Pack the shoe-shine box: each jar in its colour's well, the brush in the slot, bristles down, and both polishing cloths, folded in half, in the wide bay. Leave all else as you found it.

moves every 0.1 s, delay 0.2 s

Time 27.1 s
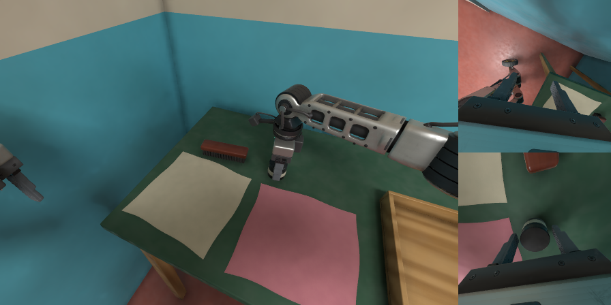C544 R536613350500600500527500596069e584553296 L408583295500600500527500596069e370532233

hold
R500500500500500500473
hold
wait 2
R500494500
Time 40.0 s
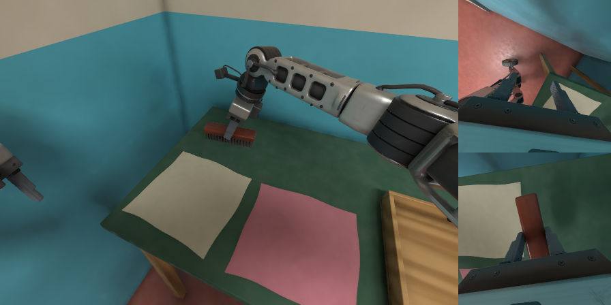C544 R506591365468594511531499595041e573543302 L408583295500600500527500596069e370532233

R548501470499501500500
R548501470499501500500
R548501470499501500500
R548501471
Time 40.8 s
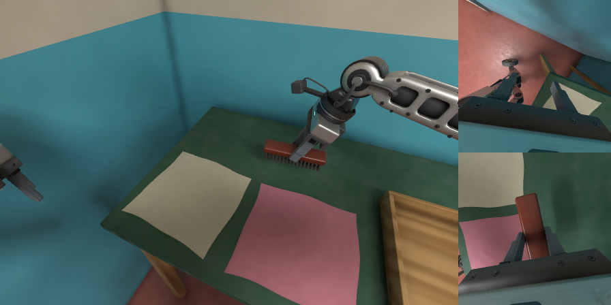C544 R546590339468594513534499594041e613544276 L408583295500600500527500596069e370532233

R548500471499501500500
R547500471500501500500
R547500471
R547500471500501500500
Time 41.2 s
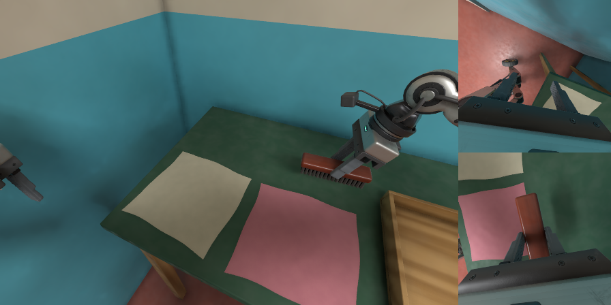C544 R567590326468594512536500593041e625540256 L408583295500600500527500596069e370532233

R548500471
R548500471499501500500
R548500471
R548500471500501499500
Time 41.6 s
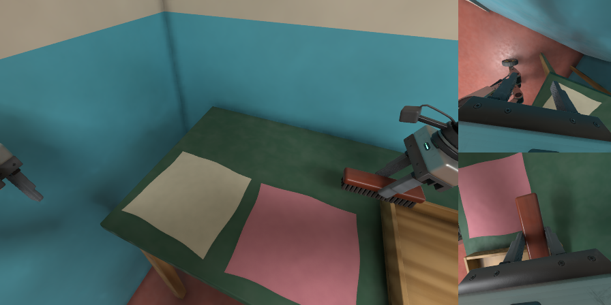C544 R587590314468594513537500593041e630533237 L408583295500600500527500596069e370532233

R547500471500501499500
R547500471500501500500e497487468
R548500471e496491471
R548500471500501500500
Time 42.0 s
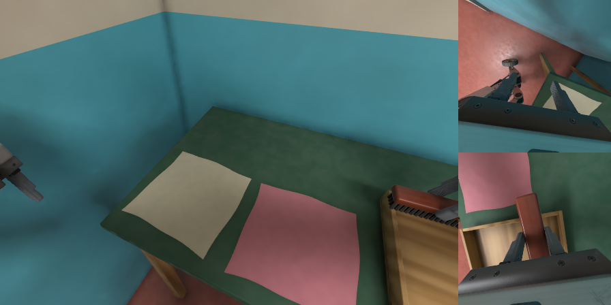C544 R608590301468594513538500592041e629526221 L408583295500600500527500596069e370532233

R548500471
R547500471499501499500
R547500471500502499500
R547501471
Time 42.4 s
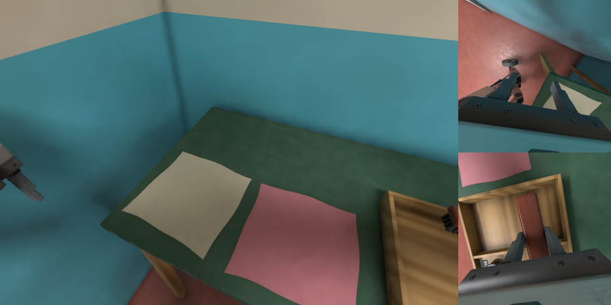C544 R628590288468594514539500592041e627522212 L408583295500600500527500596069e370532233

R547503471500501500500
R539510476
R527521484
R514527492
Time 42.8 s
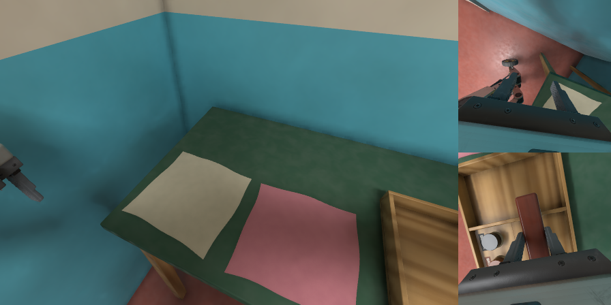C544 R648591276469594515541500591041e627522210 L408583295500600500527500596069e370532233

R506527497
R501519499
R499509500
hold
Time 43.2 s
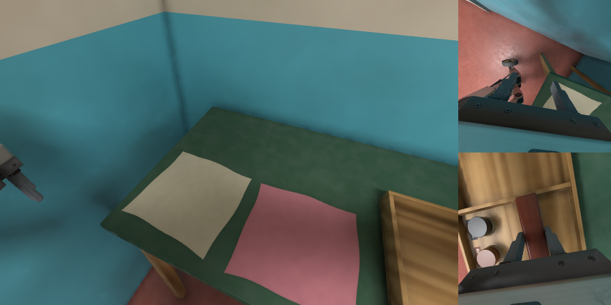C544 R653602272469594514541500591041e628524213 L408583295500600500527500596069e370532233

hold
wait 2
R501500500500501500500
R501502499
R500504499500501500500
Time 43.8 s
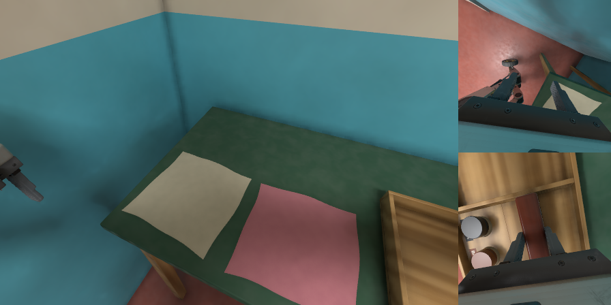C544 R653603272469594514541500591041e628524214 L408583295500600500527500596069e370532233

R500505500
R500505500
R500505500
R500505500
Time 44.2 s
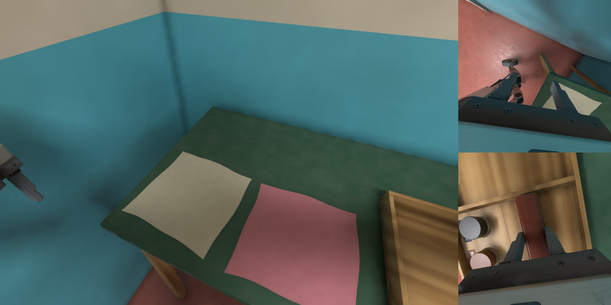C544 R653605272469594515542500591041e628524214 L408583295500600500527500596069e370532233

R500506500
R500506500
R500505500
R500505500
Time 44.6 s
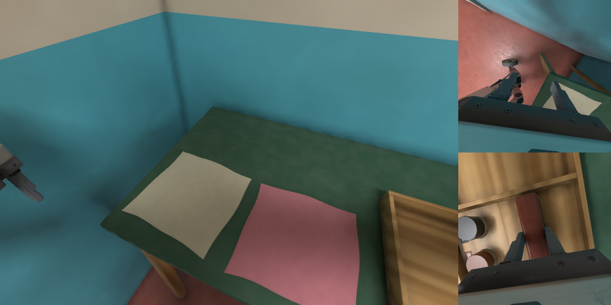C544 R653608272469594515542500591041e628525215 L408583295500600500527500596069e370532233

R500506500
R500505500
R500503500
hold
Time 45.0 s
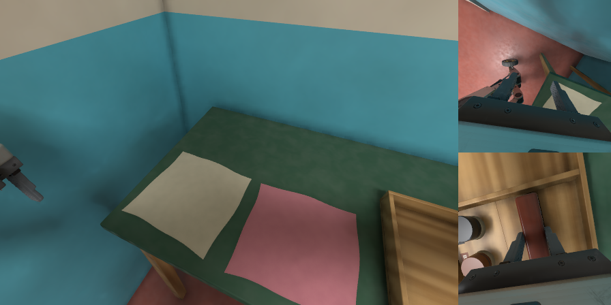C544 R653610272469594515542500591041e628525216 L408583295500600500527500596069e370532233

hold
R500500500500500500529
hold
hold
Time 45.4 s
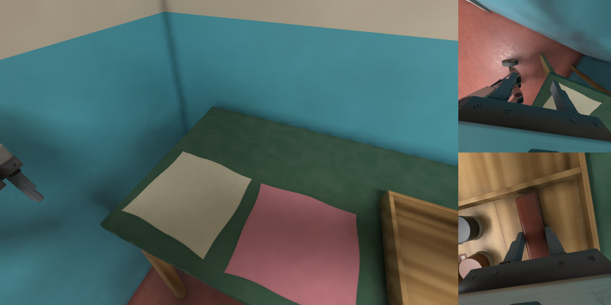C544 R653610272469594515542500591052e628525216 L408583295500600500527500596069e370532233

hold
R500494500e499503494 L501501502
R500482500e498499491 L504502504500501500500
R496470501499501499500 L507503507500502500500
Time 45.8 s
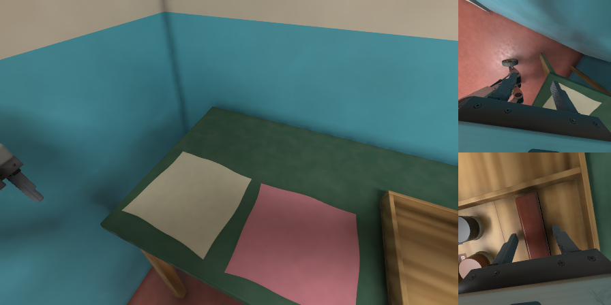C544 R653610272469594515542500591070e628526215 L408583295500600500527500596069e370532234

R489462503498501498500 L510504510500502500500
R476468507498501497500 L512505513500502500500
R461485512498501497500 L514506515500503500500
R450498515499501497500 L516507517500503500500
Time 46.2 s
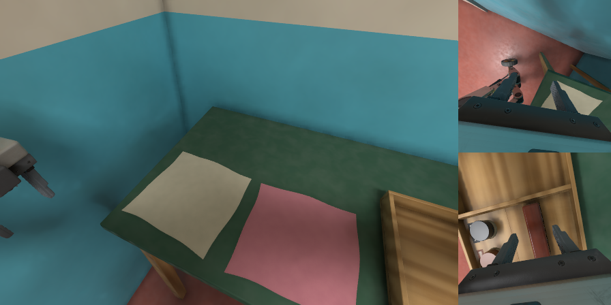C544 R648596274472595513544500590070e626521209 L412585299500600500529500596069e370531240

R447501516499500497500e498497495 L518507518500503500500
R447501516498500498500 L518507518500503500500
R447502517498501498500 L518507518500504500500e508495527
R447502516499501498500 L518508518500504500500
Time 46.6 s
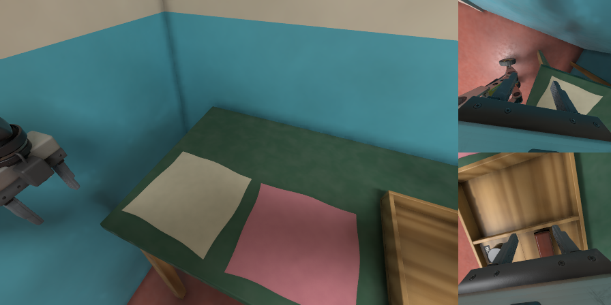C544 R627595281477597511544500590070e625519208 L420588306500600500534500594069e373530252

R447501515499501497500e505507516 L518507518500503500500
R447502515498501497500 L518508517500503500500
R447501516498501498500 L518507518500504500500
R447502516499501498500 L518507519501504500500e513497524
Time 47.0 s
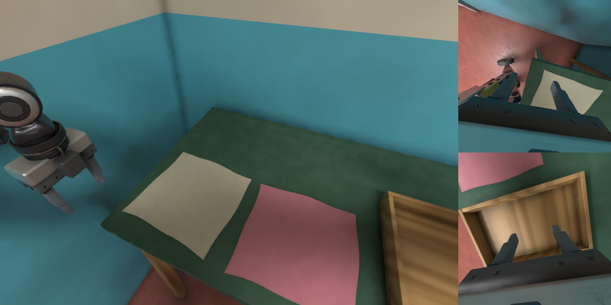C544 R604596287482598509545500589070e628522215 L428591314500600499539501592069e377530264

R448502516499501497500 L518507518501503500500
R448501516498501497500 L517507518500503500500
R447501515498501498500 L518507518500503500500
R447502516498501498500 L518508518500504500500
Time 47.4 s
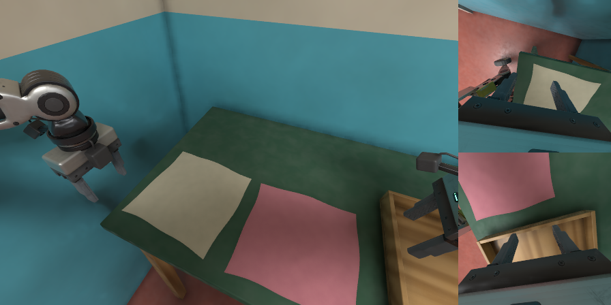C544 R581597294486599507546500589070e630531232 L435594322499600500544501590069e383529274

R448502516499501497500 L517509518500504500500
R448501516499501497500e477525561 L516510517500503500500
R447501515498501497500e471522560 L515511516501502499500
R447501516498501497500 L514513514501502499500
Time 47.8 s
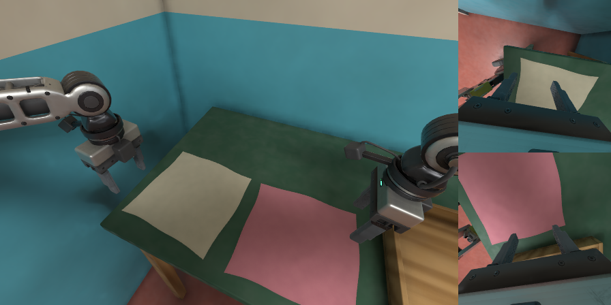C544 R559597301490599505547500588070e624544258 L443598329499600499548501588069e390530283

R446502515499501497500 L512514512500501500500
R447501515499501498500 L512514511
R447501516499501498500 L511515511
R447502516498500497500 L510516511
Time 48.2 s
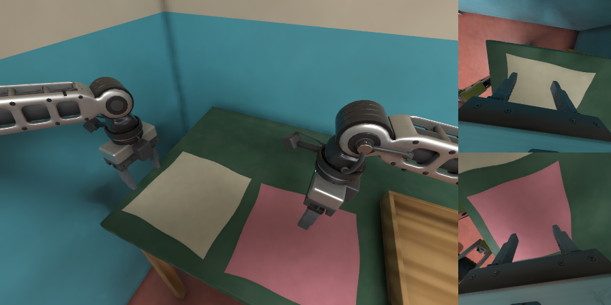C544 R536598308495600503549500587070e606551281 L448604335500600499550501587069e396533288

R447502515498500497500 L509517510
R449506514499501498500 L509516509
R453512514500501498500 L509515508
R459520512500500499500 L508513508
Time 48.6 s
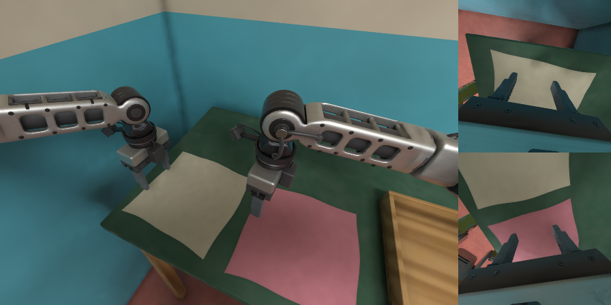C544 R514599315499600500550500587070e583554296 L453611339500600499550501587069e402537292

R465528510 L506511506
R471532508 L504508504e507502504
R476530507 L502506502e505501503
R483524505 L501506501e503502502
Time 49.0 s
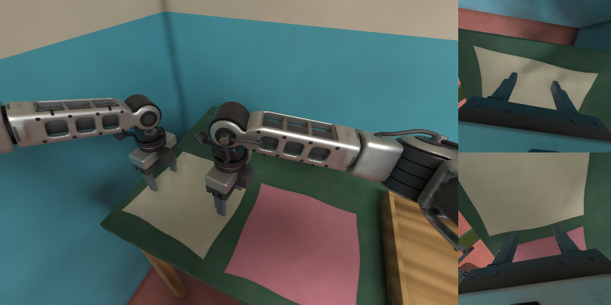C544 R498610320501600499550500587070e567558299 L455616342500600499550501587069e406540295

R492518503 L500506500e501501501
R498511501 L500503500e500501500
R500504500 L501501500
hold
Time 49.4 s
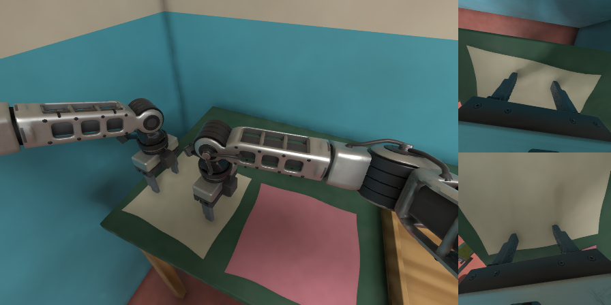C544 R494618321500600500550500587070e562561298 L456618342500600500550501587069e406540295

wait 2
R501499500 L501499501
R501498500 L502499502
R501501500 L502502501
R501506500 L501506500
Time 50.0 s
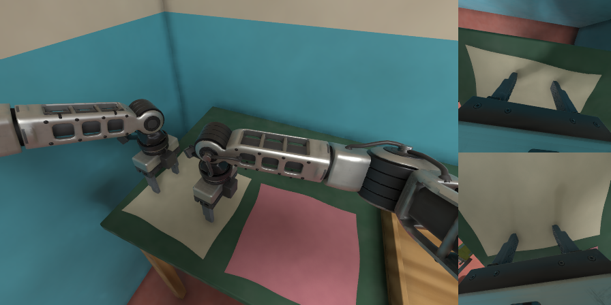C544 R494618321500600500550500587070e562561298 L456618342500600500550501587069e407540295

L500506500
hold
hold
R500504500
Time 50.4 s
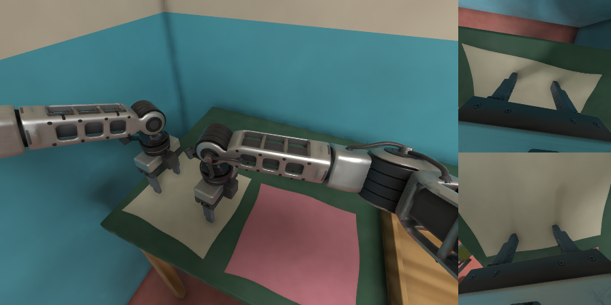C544 R494619321500600500550500587070e562562298 L456619343500600500550500587069e407541296

R500505501 L500503501
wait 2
R501505501500500500490 L500503501500500500490
R501505501500500500490 L500503501500500500490
R501505501499500500490 L499503501499500500490
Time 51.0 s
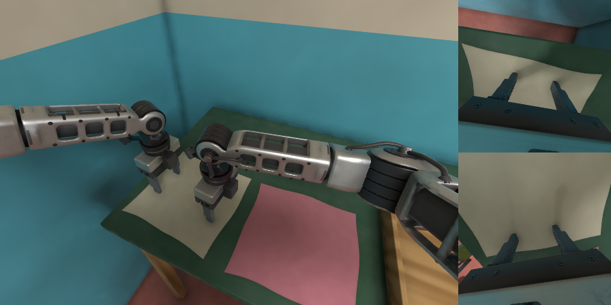C544 R494619321500600500550500587069e562562298 L456619343500600500550500587069e407541296

R501505501499500500490 L499503501499500500490
R500505500500500499490 L499503501500500500490
R500505500500500499490 L499503500500500500490
R500505499499500500490 L499503500500500500490
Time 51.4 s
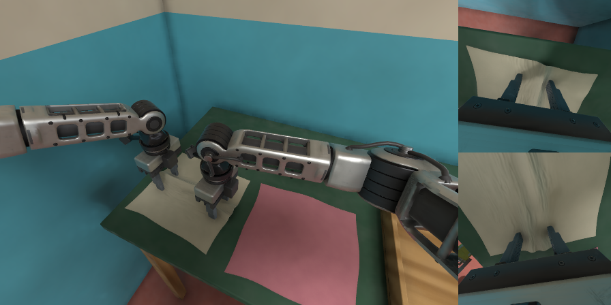C544 R494619322500600500550500587043e562562298 L456619343500600500550500587043e407541296

R500505499500500500490 L499503500499500501490
R501505500500500500490 L499503500499500501490
R501505500499500500490 L499503500500500500490
R501505500500500500490 L499503499500500500490
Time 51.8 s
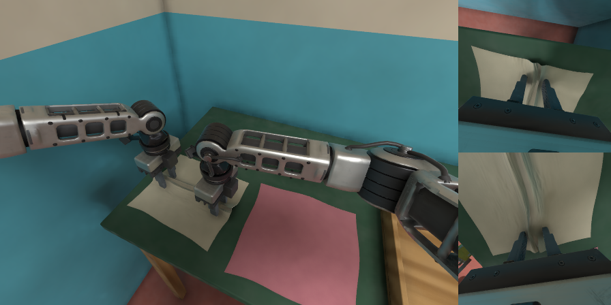C544 R494619321500600500550500587024e562562298 L456619343500600500550500587024e408541296

R501505500500500500490 L499503499499500500490
R500505499499500500492 L499503500499500500493
R501505500499500499493 L499503500500500500494
hold
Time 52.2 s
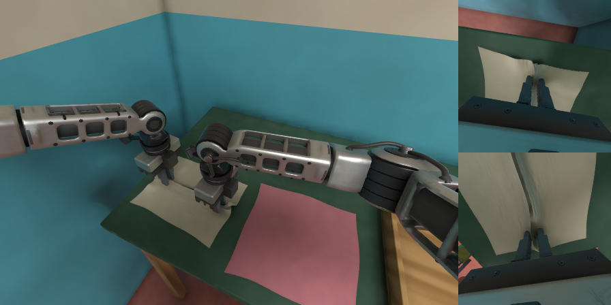C544 R494619322500600500550500587006e562562298 L457619343500600500550500587005e407541296

hold
hold
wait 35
R501493497502503500500 L502492501501503501500
R501480495504507500500 L505480503504506501500
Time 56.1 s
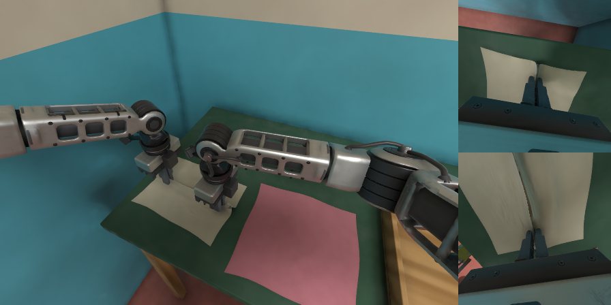C544 R494619322500600500550500587006e562561298 L457619343500600500550500587004e407541296

R501466493505510500495 L509467505505510500500
R501460490505512499500 L511460505505512499500
R501457490505513499500 L513457505505513499500e499478501
R500456490505513499500e498476508 L513457505505513499500e501477501
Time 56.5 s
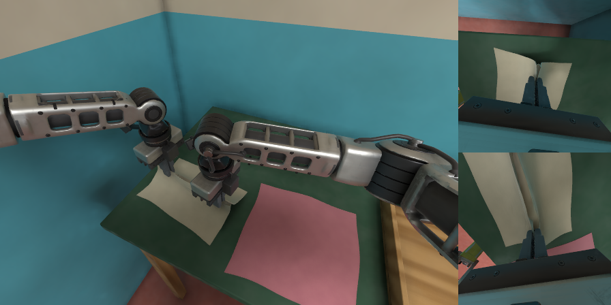C544 R494606318501600507561494579003e564557300 L460607345501600506561494579004e406536295

R499456489505513499500e495461511 L514457504505514499500
R497458487505514498500e494450511 L513457502505514499500
R492463481503514498500e487450508 L507463495504514499500
R486471476502513499500e481453504 L501471488502513499500e494493496
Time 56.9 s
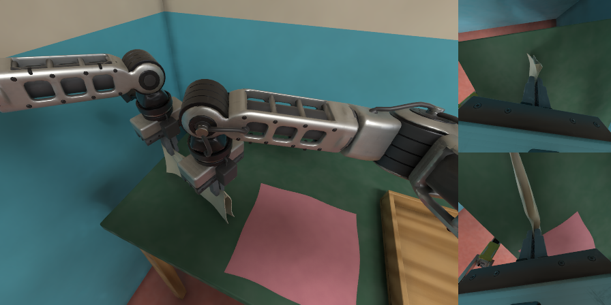C544 R494587314505599514575487565003e563542304 L466588346504599514575488565004e406526295

R484482476501511499500e480464501 L497482486501510499500e489492492
R487491481500508500500e484482500 L496491487500507499500
R493497489e492495500 L497497492500504500500
R497499496
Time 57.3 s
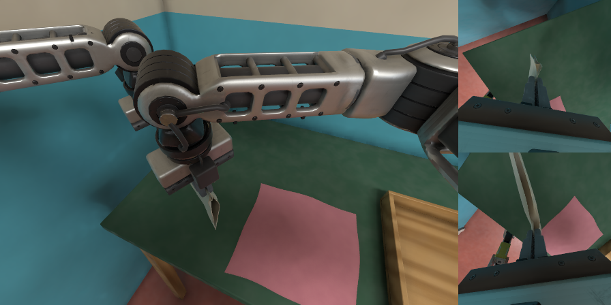C544 R488579304508598515584485552003e555527305 L466579341508599515584486552004e402523292

hold
R500500501500501500500
hold
R500500500
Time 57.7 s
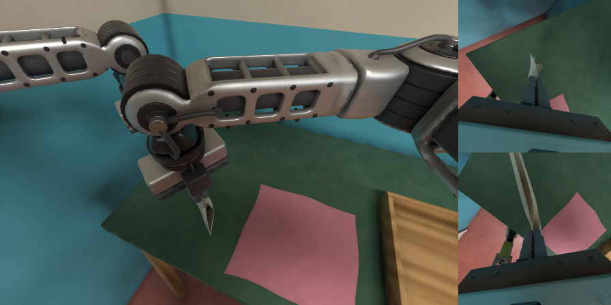C544 R487580303508599515585485551003e554528305 L465580340508599515585486551004e401523292

hold
hold
hold
hold
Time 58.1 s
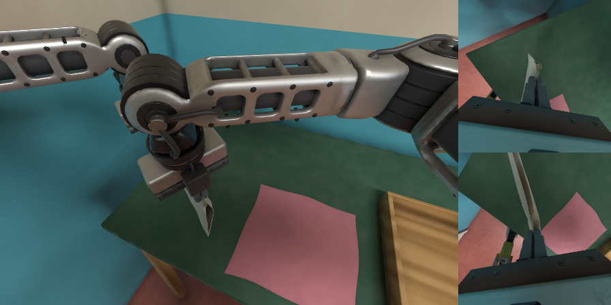C544 R487580303508599515585485551003e554528305 L465580340508599515585486551004e401523292

hold
B500500496
B500500487
B500500477
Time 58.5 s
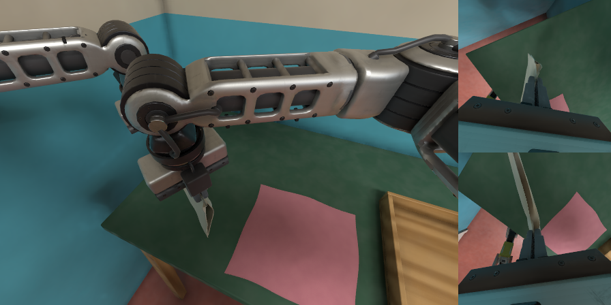C544 R487580303508599515585485551003e555528305 L465580340508599515585486551004e401523292

R501500500 L501500500 B500500468
R501500500 B500500459
R501500500 L501500500 B500500451
B500500443
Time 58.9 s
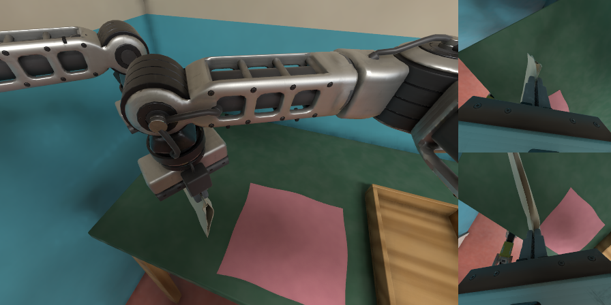C544 R488580303508599515585485551003e555528305 L465580340508599515585486551004e401523292

B500500436
R501500500 L501500500 B500500430
B500500426
B500500422
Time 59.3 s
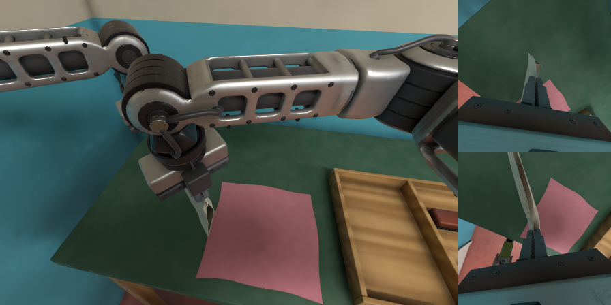C544 R488580303508599515585485551003e555528305 L466580340508599515585486551004e402523292

B500500419
B500500418
B500500418
B500500420
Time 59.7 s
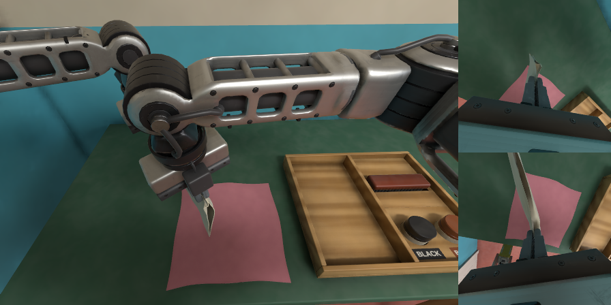C544 R488580303508599515585485551003e555528305 L466580340508599515585486551004e402523292

B500500422
B500500425
B500500430
B500500436
